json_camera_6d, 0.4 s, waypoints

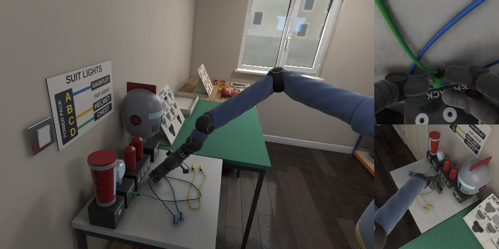R -150 248 1111, -69 63 36, -34 16 -93, 16, tips 0 -20 158, 15 19 160, -15 18 160. Base. Camera 707, 8 -91 -41
{"arm": {"position": [-0.150, 0.248, 1.111], "rotation": [0.641, 0.760, -0.107, -0.343, 0.160, -0.926], "gripper": 0.016, "thumb": [0.000, -0.020, 0.158], "index": [0.015, 0.019, 0.160], "middle": [-0.015, 0.018, 0.160]}, "base": [0.000, 0.000, 0.000]}

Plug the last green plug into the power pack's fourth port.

{"arm": {"position": [-0.150, 0.250, 1.112], "rotation": [0.641, 0.760, -0.106, -0.342, 0.160, -0.926], "gripper": 0.005, "thumb": [0.000, -0.014, 0.159], "index": [0.015, 0.013, 0.160], "middle": [-0.015, 0.011, 0.160]}, "base": [0.000, 0.000, 0.000]}
